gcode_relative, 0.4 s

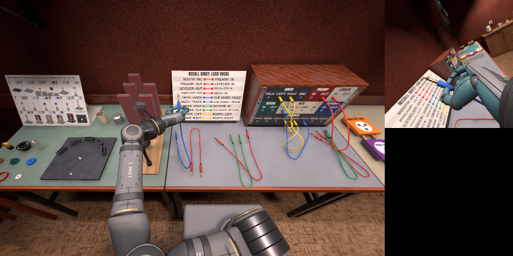R 468 209 319, 97 -13 -21, -13 -99 0, 1, tips 15 29 90, 17 48 91, 6 37 54. Base. Head 0 49. Camera 17 160 709, 66 0 -75, 0 -100 0

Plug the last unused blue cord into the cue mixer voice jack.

G91 G1 X-10.5 Y2.9 Z89.1 A-2.0 B-13.3 C0.5 S0.0
